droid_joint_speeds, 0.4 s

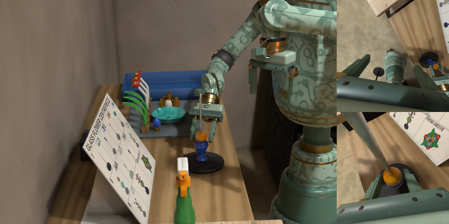R joints 36 26 -63 102 46 -59 -150, 466 -1 99, 46 54 -71, 76 -65 1, 53. L joints 117 67 -103 110 -118 118 -152, 409 345 360, -1 0 -100, 42 -91 0, 110. Torso joints 423. Base. Camera 1118 1500 847, -31 -88 -37, -94 35 -4

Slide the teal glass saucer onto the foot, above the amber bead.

[0.00, 0.03, 0.01, 0.05, 0.01, -0.01, 0.01, 0.52, 0.00, 0.00, 0.00, 0.00, 0.00, 0.00, 0.00, 0.00, 0.000, 0.000, 0.000, 0.000]
